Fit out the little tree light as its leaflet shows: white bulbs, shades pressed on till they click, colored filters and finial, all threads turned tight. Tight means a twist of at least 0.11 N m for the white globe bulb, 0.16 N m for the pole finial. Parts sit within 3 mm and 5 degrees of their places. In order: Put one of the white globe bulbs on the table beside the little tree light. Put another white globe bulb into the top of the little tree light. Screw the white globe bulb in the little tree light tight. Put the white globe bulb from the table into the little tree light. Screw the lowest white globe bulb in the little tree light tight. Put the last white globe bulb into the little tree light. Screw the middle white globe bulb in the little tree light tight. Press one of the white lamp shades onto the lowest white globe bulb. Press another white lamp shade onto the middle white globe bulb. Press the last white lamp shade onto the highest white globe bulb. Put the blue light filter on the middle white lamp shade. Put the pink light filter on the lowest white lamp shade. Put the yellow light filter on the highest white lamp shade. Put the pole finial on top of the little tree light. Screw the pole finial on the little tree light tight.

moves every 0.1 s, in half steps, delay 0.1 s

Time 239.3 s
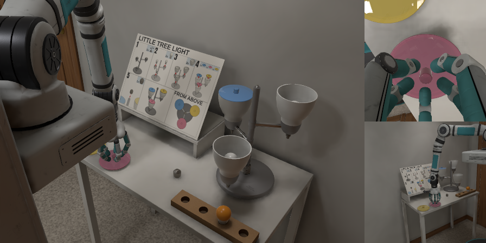C534 R439707496500600500593500463033t500476647i523493647m515520647r485520647l477492646e439546468

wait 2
Rt500503500i497501500m498497500r502497500l503501500
Rt500505500i495501500m497496500r503496500l504502500
R501500497t500505500m497495500r503496500
Rt500505500i495501500m496495500r503496500l505502500
R501500497t500505500i495502500m496495500r503496500l505501500
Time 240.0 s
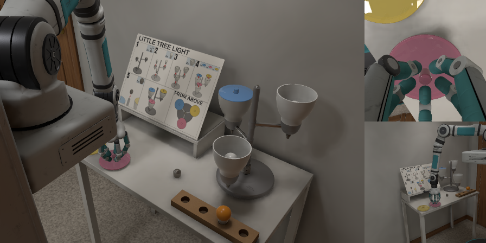C534 R440708496500600500593500463026t500480647i520494647m513517647r488517647l480494646e439547468

R501500497t500505500i495502500m496495500r503496500l505501500
R501502497t500505500i495502500m496495500r504495500l505501500
Ri495502500m496495499r504495500l505502500
R501492497t500501499i499500499m498498498r501499499l501500499
R502482496t500504497i494502496m496494495r504495496l505502496
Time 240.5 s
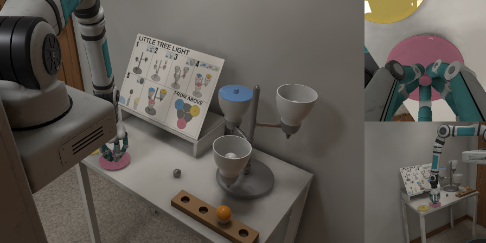C534 R440708496500600500593500463015t500485647i515495647m509512648r491512648l485495647e439547468

R512468493500502500500t500508495i490503493m493490493r506491493l510503494
R525452487t500510495i487504493m492488492r508489492l512504493
R543438482500504500500
R556430476500506500500i489504494
R566428470500506500500
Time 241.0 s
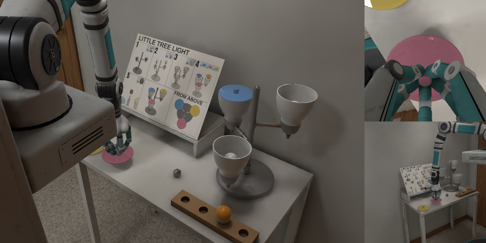C534 R445698493500600500592500461012t500486646i513495646m508511647r492511646l486495646e443537465

R571430467500508500500
R574432465500510500500
R577434465499510498500
R579438464499512498500
R579440464500512500500
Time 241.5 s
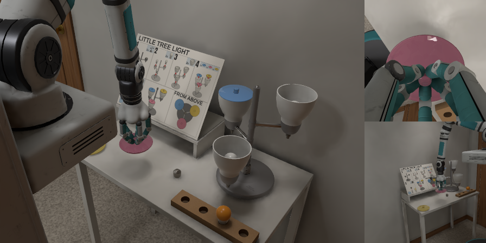C534 R465679485500600501589500454012t500486647i513496646m508511647r492511646l486495646e457519455

R581442463500512500500
R582444462497512499500
R585446463497512499500
R585446463500514500500
R586450460500514500500
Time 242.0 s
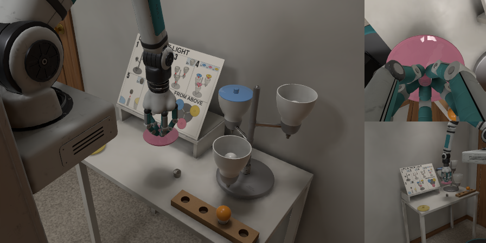C534 R487663475500600500583500444012t500486647i513496646m508511647r492511646l486495646e469506441

R588452459499512498500
R589456461499512498500
R589458461499512498500
R590462460500514500500
R590466460500512500500
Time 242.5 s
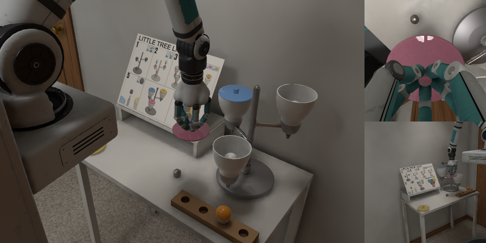C534 R512651464500600500575500434012t500486647i513496646m508511647r492511646l486495646e479499427

R581474463499510498500
R568482469499508498500
R548488478
R528494485500504500500
R512498493t500509495m492490493r507490493l511502494
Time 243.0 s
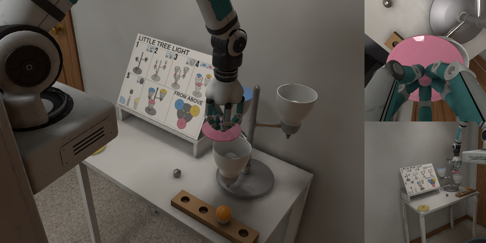C534 R532645455500600501569501428012t500486647i513496646m508511647r492511646l486496646e486498419

R503498498499500498500
hold
hold
hold
hold
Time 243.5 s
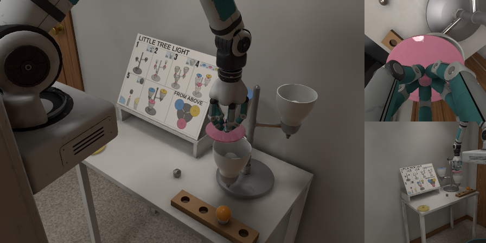C534 R534644454500600500569500427012t500486646i513496646m508511647r492511646l486495646e486499418

hold
R497498499
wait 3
R506506494502502499500
R514514492504504495500
R521524488507504491500
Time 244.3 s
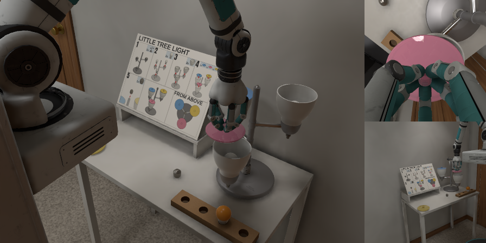C534 R534645454501600500568500427012t500486646i513496646m508511647r492511646l486495646e487499418

R524532486508506490500
R519532489
R508526493502502496500
R502518496
R499510498
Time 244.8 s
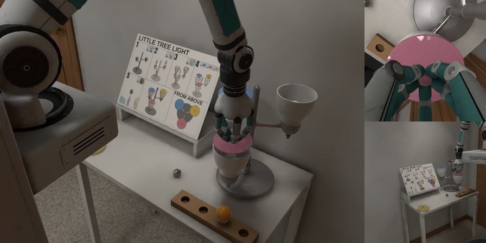C534 R539653452507600505565500424012t500486646i513496646m508511647r492511646l486495646e492503419

R496508498
R494510494
R497508495496500505500
R500506500493500509500
R501506502493500509500
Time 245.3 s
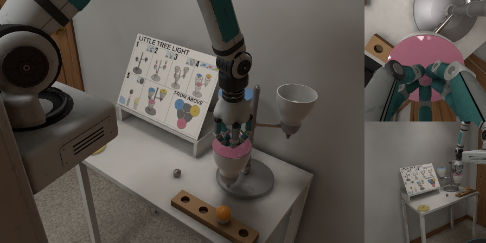C534 R539656451506600504565499424012t500486646i514496646m508511647r492511646l486495646e493506420

R503506501495500508500i488505493r506490494l511503494
hold
hold
R499500498500500500500
hold
Rt500507496i491503495m494492495r505492495l509502495
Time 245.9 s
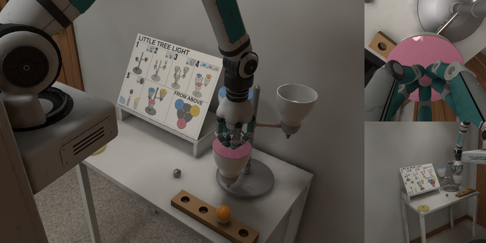C534 R539658452500600500565500424012t500486646i513496646m508511647r491511647l486495646e495508421

Rt500502499i497501499m498497499r502497499l503501499
R499498498t500499500i501500500m500501500r500501500l499500500
hold
R499498498m500501499r499501499
R499490498t500499499i501500499m501501499l499500499
R497482499t500497500i503499500m502502500r498502500l497499500
R486470504504498495500t500492500i507497500m505506500r496505500l493497500
R473458509508494490500t500492500i508497500m505507500r496506500l492497500
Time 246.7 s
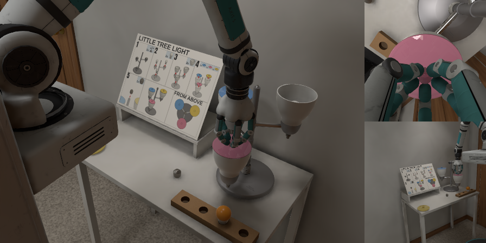C534 R539656452500600500565500424018t500483646i516495646m510514647r490513646l484495646e494507420

R453452519511488484500m504505500l494498500
R435454527517484478500
R420462534522482475500l499500501
R412474536524480474500
R408490541525476476500
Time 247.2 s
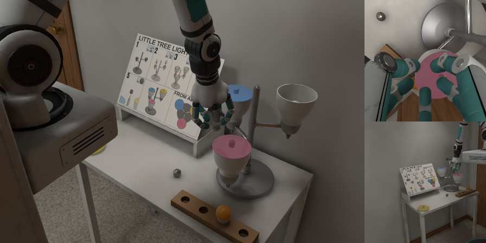C534 R523644460519597517575497434033t500475646i523492646m514520647r486519646l476492646e479493418

R405502543526474477500
R401512545524474481500
R405520540521474485500
R408528541518474491500
R411532542513474495500
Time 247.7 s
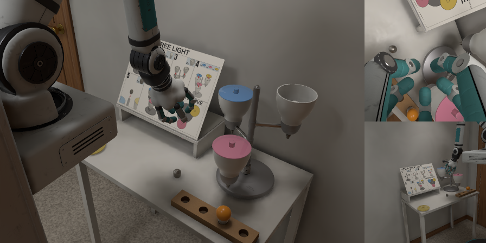C534 R500645472529587541587494451033t500475646i524492646m514520647r486519646l477492647e468492426

R412536541508474498500
R412538541504474500500
R412540541503474501500
R414544540501474502500
R417544540501474502500
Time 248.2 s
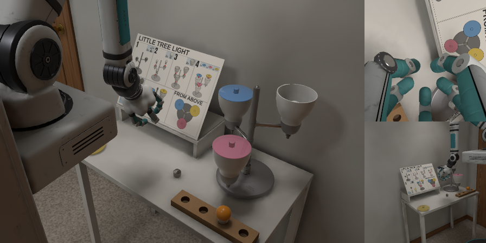C534 R472657486519583553597494475033t500475646i524492646m514520647r486519646l477492647e459502443

R418544538503476501500
R418546538503476501500
R418548538503476501500
R419546539503478501500
R418546538500480500500
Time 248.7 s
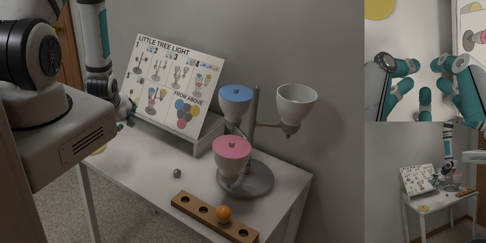C534 R451669497508582557600494495033t500475646i524492646m514520647r486519646l477492647e446516456

R419546537500480500500
R418546538503478501500
R419544539503480501500
R419540539501482502500
R424534533501484502500
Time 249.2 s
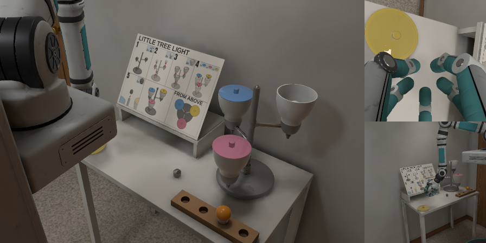C534 R426683510496581558598493516033t500475646i524492646m514520647r486519646l477492647e431530463

R438526528501486502500
R457516518501490502500
R476508510501494502500
R488502503
hold
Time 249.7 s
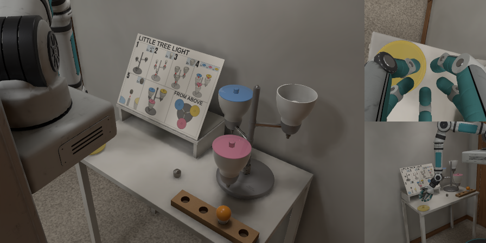C534 R412689516490581558597494525033t500475646i524492646m514520647r486519646l477492647e422538465

R501498497
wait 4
R502498496
hold
hold
hold
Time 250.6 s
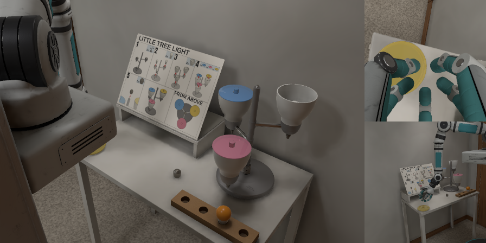C534 R412690516490581558597494526033t500475646i524492646m514520647r486519646l477492647e422538465

R502500499496500498500
R502504499489500497500
R500508500482500497500
R499514503474500495500
R498518501464500494500
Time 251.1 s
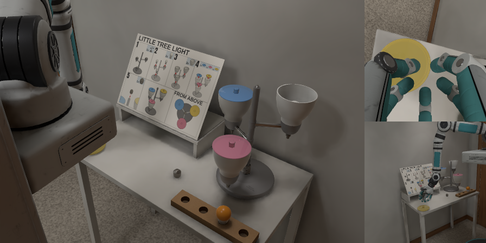C534 R413692516491587549596495526033t500475646i524492646m514520647r486519646l477492647e422537464

R498522501458500492500
R499524503457500491500
R499524503458500492500
R501526502464502494500
R502530499472502496500
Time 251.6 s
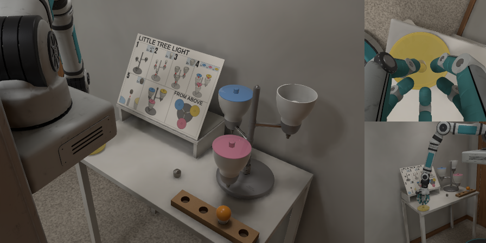C534 R412699516498599512596499527033t500475646i524492646m514520647r486519646l477492647e421543466

R501530497482500497500
R499526498492500498500
R501520497497500499500
R501512497
R501504497
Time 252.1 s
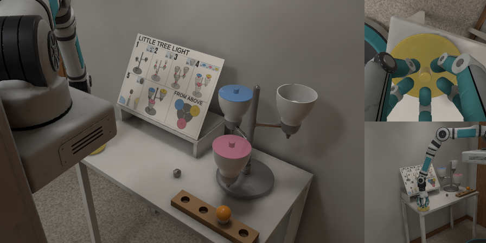C534 R413707516500600500596500527033t500475646i524492646m514520647r486519646l477492647e421554467

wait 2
Rt500501500i499500500m499498499r501499500l502501499
R499500498t500504500i496501500m497495499r503496500l505502499
Rm497496500l505502500
R501500497t500504500i496501500m497497500r503496500l504501500
R501500497t500504500i496502500m497497500r503496500l504501500
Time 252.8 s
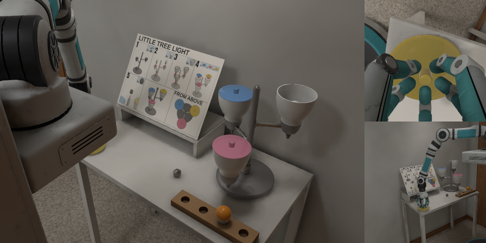C534 R412708516500600500596500527026t500478646i521493646m512517646r488517647l480494646e421555467

R501500497t500504500i496502500m497496500r503496500l505501500
Rt500504500i496502500m497496500r503496500
Rt500504500i495501500m497496500r503496500l505502500
R502492499t500504500i495501500m497496500r503496500l505502500
R505484497t500499500i495501500m500499500r501499500l501501500
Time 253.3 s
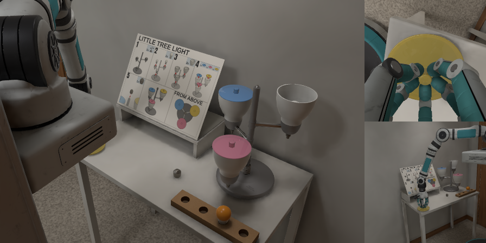C534 R412708516500600500596500527015t500484646i516495647m509513647r491512647l485495647e421556467

R516468495500502500500t500502498i496501497m497496497r503496497l504501497
R526452494500506500500t500506497i492503495m494492494r506492494l509503494
R543438490500510500500t500509495i488504492m492489492r508488491l514504492
R558432488500512500500r508489493l513504493
R570428488500514500500r507490493
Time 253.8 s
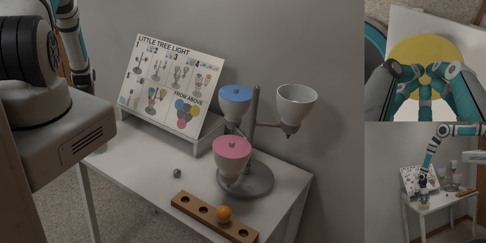C534 R418698515500600500597500523012t500485646i514495647m508511646r492511647l486495647e425545467

R576428487500516500500
R579430488499516498500
R579432488499516498500
R580432490500518500500
R581434491498518501500
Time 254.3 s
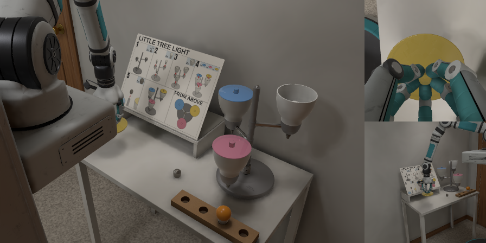C534 R437681512500600501600500510012t500485646i514495646m508511646r492511646l487496646e438527462

R583434490497518499500
R583434490499518498500
R584436492500518500500
R585438491500518500500
R585438491499518498500
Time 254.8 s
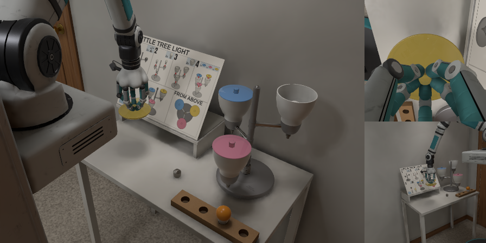C534 R462661510499600500600501490012t500485646i514495646m508511646r492511646l487496646e451514454

R584438489499518498500
R586440488500518500500
R588442487500518500500i489505493m492491493l512502493
R589442489499518498500
R588442487499518498500
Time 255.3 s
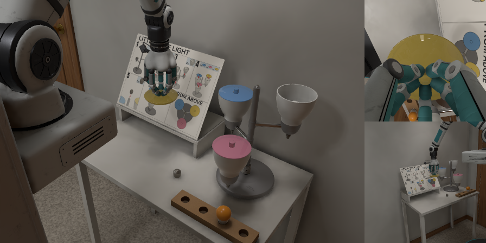C534 R484646507499600501597501475012t500485646i514495646m508511646r492511646l487496646e462505444

R589444484500518500500
R590446486500518500500
R590448483500516500500
R591448481499516498500
R590450479499518498500
